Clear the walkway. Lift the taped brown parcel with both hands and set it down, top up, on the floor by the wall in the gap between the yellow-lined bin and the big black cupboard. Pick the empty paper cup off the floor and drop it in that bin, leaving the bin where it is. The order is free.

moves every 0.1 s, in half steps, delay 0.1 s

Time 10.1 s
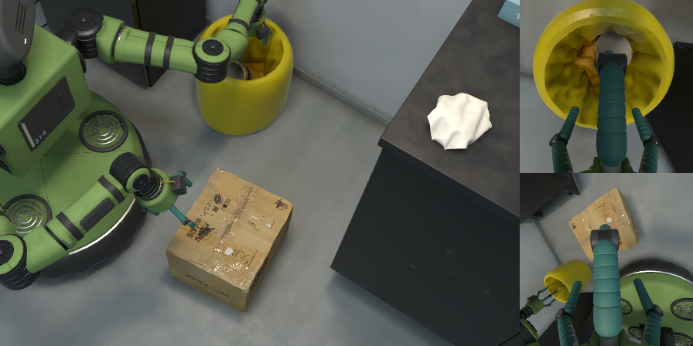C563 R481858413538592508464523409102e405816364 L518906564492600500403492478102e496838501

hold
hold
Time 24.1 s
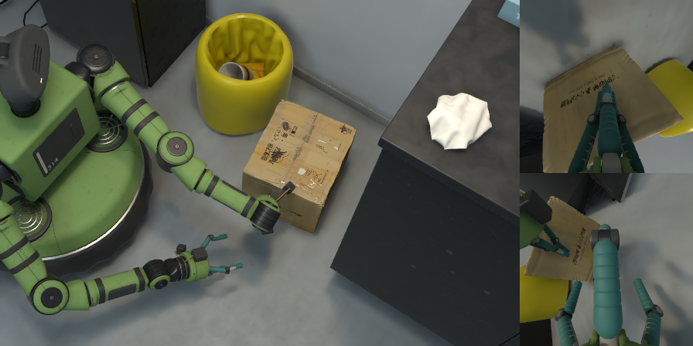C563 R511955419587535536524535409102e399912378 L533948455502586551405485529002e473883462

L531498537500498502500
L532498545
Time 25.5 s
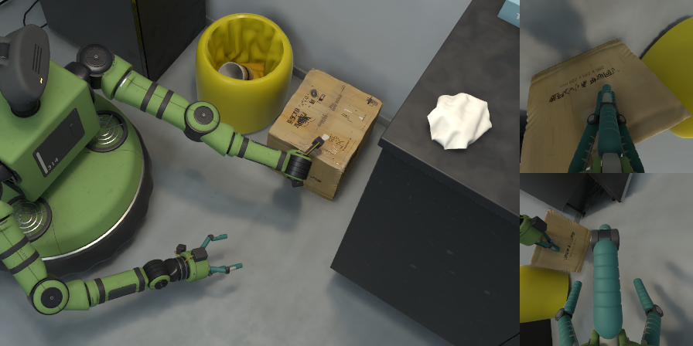C563 R511955419587535536524535409102e399912378 L554948492500586551405484528002e489883485

hold
hold
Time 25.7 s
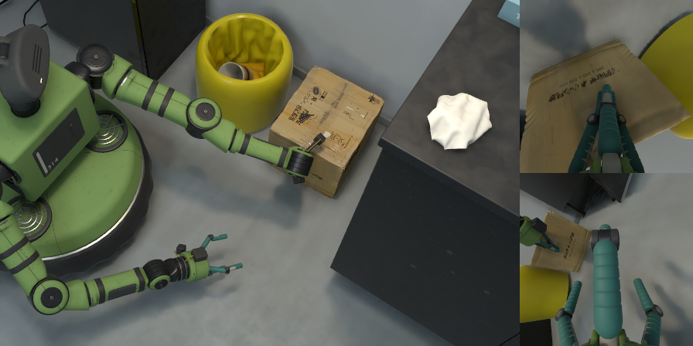C563 R511955419587535536524535409102e399912378 L555948494501586551405484528002e490883488

hold
L504470502e491484464
L502436498e477470431
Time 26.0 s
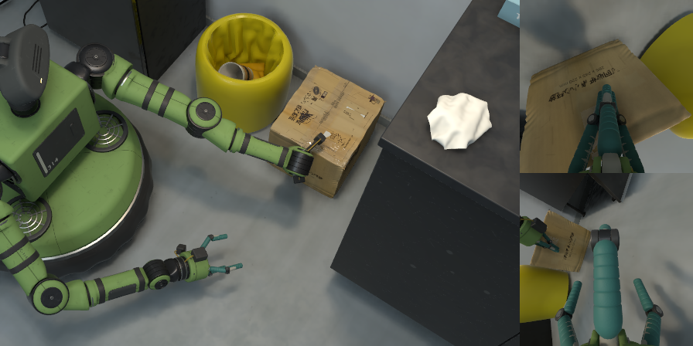C563 R511955419587535536524535409102e399912378 L555948494501586551405484528002e490882487

L500394494e471446413
L496366492500500500540
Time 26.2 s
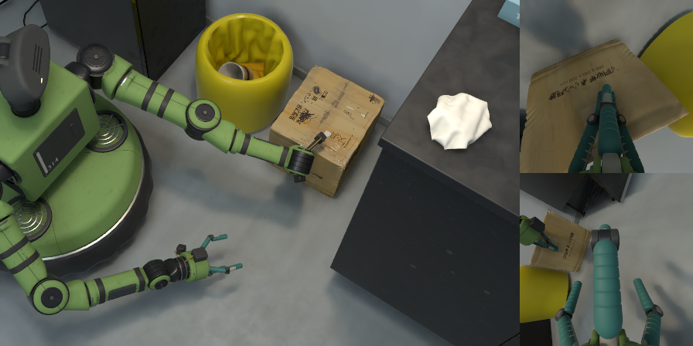C563 R511955419587535536524535409102e399912378 L555943494501586551405484528002e488879481

L496354498500500500540
L500350506500500500540
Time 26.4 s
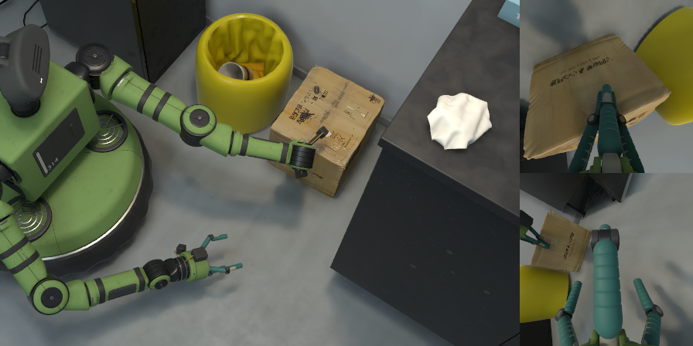C563 R511955419587535536524535409102e399912378 L555933493501586550405484528014e486874475

L509348526502500500540
L513356534502500500540
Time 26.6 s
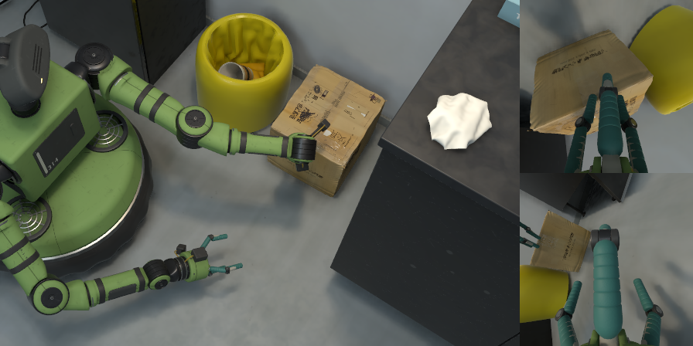C563 R511955419587535536524535409102e399912378 L555925493501587550405485528046e485871474

L513378538502500500540
L509400532502500500521
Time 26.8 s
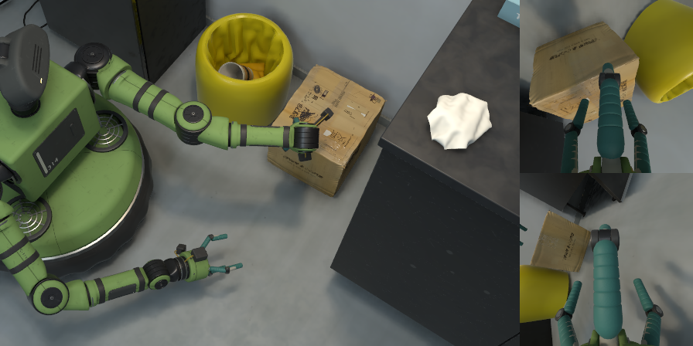C563 R511955419587535536524535409102e399912378 L556914495501586550405484529081e486865474

L505436518
hold
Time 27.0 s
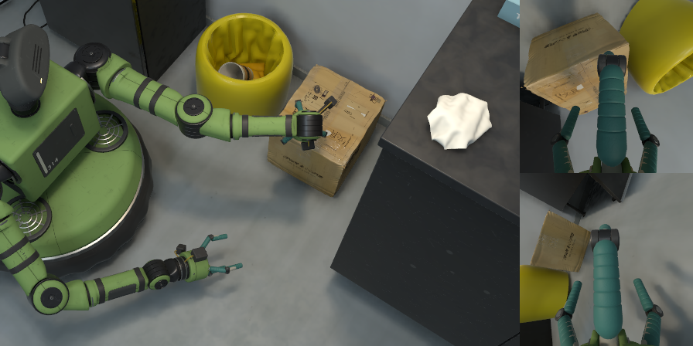C563 R511955419587535536524535409102e399912378 L557903499501586551405485529102e487859477

hold
hold
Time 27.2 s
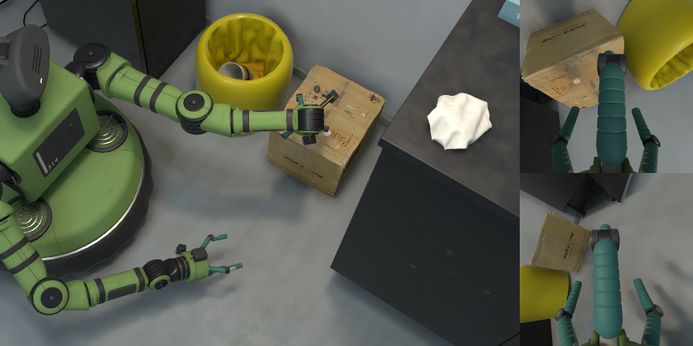C563 R511955419587535536524535409102e399912378 L557901499501586551405484529102e487858478

L500498500
hold
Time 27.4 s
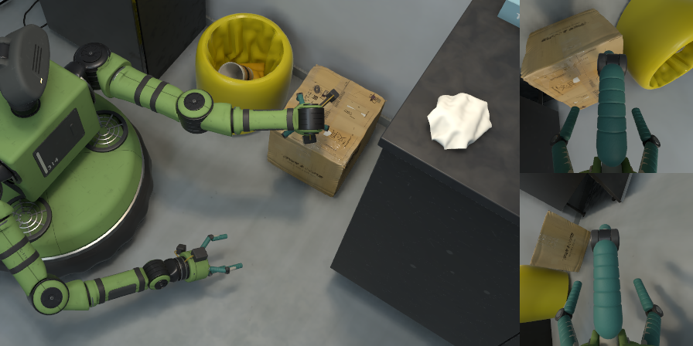C563 R511955419587535536524535409102e399912378 L557901499501586551405484529102e487858478

hold
hold
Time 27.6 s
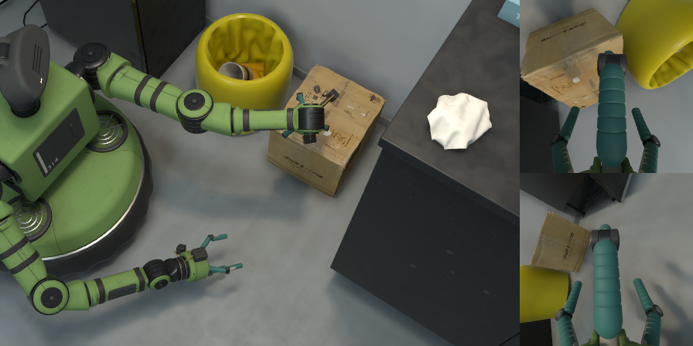C563 R511955419587535536524535409102e399912378 L557900499501586551405484528102e487858478

hold
hold
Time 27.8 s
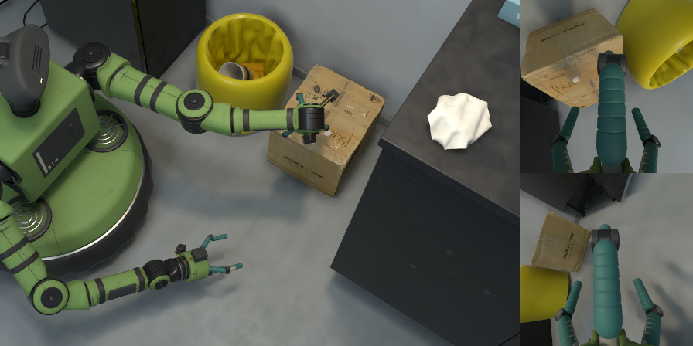C563 R511955419587535536524535409102e399912378 L557900499501586551405484528102e487858478

hold
hold
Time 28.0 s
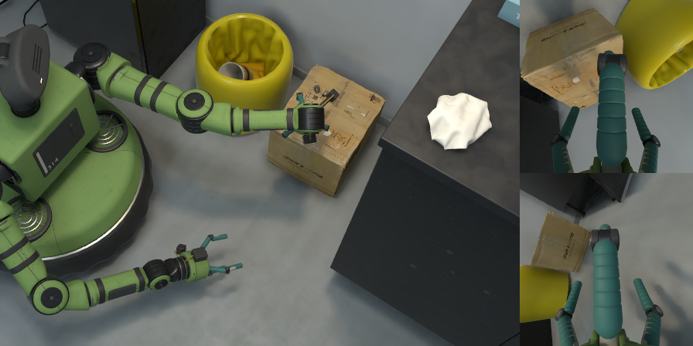C563 R511955419587535536524535409102e399912378 L557900499501586551405484528102e487858478

done
